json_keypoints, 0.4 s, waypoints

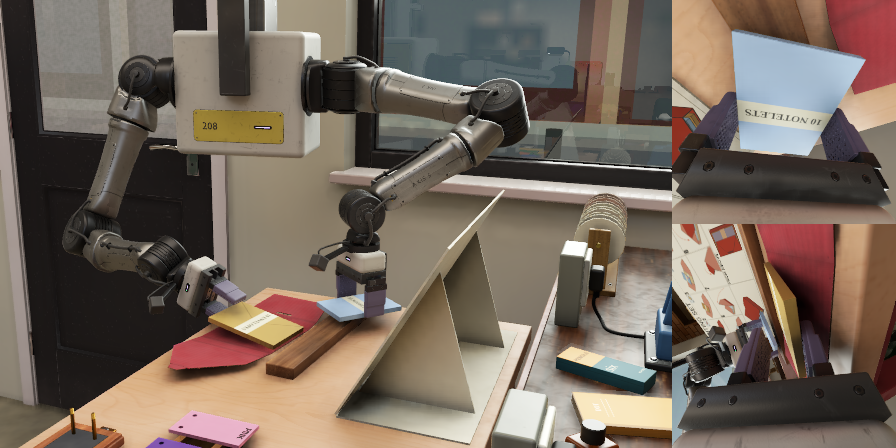R 437 96 859, 28 88 -38, -12 -36 -93, 36. L 364 323 863, 1 0 -100, -78 -63 -1, 91. Base. Camera 1654 518 1331, -95 -18 -24, -19 98 1
{"right": {"points": [403.0, -10.2, 903.9, 440.1, 105.8, 884.8, 433.2, 85.8, 832.7]}, "left": {"points": [363.5, 322.6, 982.6, 320.9, 287.8, 862.3, 407.4, 358.1, 862.9]}, "base": [0.0, 0.0, 0.000]}

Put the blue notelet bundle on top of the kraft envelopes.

{"right": {"points": [408.0, 3.8, 925.9, 442.5, 111.5, 876.7, 431.7, 79.6, 831.6]}, "left": {"points": [363.9, 323.0, 999.5, 322.2, 289.1, 879.2, 406.5, 357.7, 879.8]}}
